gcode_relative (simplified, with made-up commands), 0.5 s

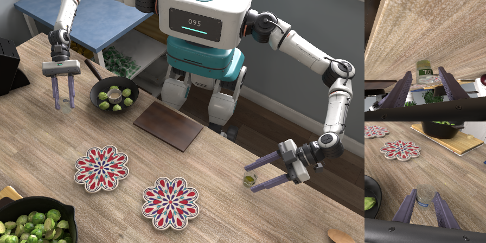R 524 -365 46, 70 42 -58, 50 -86 -1, 42. L 549 363 39, 40 -71 -58, 87 50 0, 66. Base. Camera 1140 329 978, -60 -22 -77, -37 93 3

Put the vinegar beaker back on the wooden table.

T1 G91 G1 X-0.6 Y0.0 Z-11.6 A-0.1 B-0.6 C-0.3 S57.4
T2 G91 G1 X4.0 Y-8.5 Z-6.8 A-0.2 B-0.1 C0.4 S61.3
